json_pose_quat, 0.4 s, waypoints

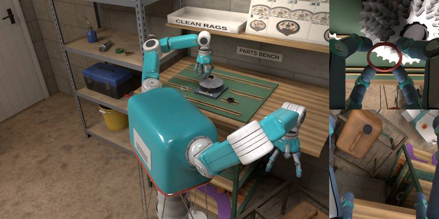R 294 -384 1002, 0 0 -100, 0 100 0, 126, tips 0 -73 123, 72 0 123, 0 72 123, -72 0 123. L 442 403 988, -1 0 -100, 96 -29 -1, 38, tips 0 28 123, 27 0 123, 0 -24 123, -24 0 123. Base. Camera -417 -983 1824, 33 77 -55, 90 -44 -7
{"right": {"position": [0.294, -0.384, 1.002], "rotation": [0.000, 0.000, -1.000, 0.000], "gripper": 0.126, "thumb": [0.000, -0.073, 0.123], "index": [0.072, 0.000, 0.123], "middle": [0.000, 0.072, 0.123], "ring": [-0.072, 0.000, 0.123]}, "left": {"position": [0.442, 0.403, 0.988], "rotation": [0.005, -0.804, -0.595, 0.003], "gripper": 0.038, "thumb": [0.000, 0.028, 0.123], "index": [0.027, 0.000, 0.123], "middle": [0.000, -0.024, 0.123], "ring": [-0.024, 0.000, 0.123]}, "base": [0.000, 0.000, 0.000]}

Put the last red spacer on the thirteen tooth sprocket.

{"right": {"position": [0.294, -0.383, 1.002]}, "left": {"position": [0.480, 0.382, 0.984], "rotation": [-0.001, -0.804, -0.595, 0.003], "gripper": 0.024, "thumb": [0.000, 0.025, 0.122], "index": [0.025, 0.000, 0.123], "middle": [0.000, -0.022, 0.122], "ring": [-0.022, 0.000, 0.122]}, "base": [0.001, 0.000, 0.000]}
